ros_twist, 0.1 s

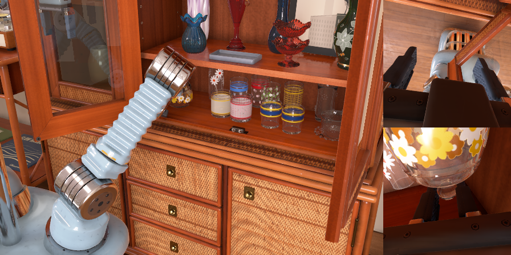R 672 -91 734, 97 22 12, -21 98 -5, 29. L 425 203 904, 0 0 -100, 0 -100 0, 94. Camera -570 -865 1190, 79 46 -41, 50 -87 -2

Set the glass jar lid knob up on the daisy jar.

right_twist: {linear: {x: 0.000, y: 0.000, z: 0.000}, angular: {x: 0.00, y: 0.00, z: 0.00}}
right_gripper: {position: 0.001}
left_twist: {linear: {x: 0.000, y: 0.000, z: 0.000}, angular: {x: 0.00, y: 0.00, z: 0.00}}
left_gripper: {position: 0.094}
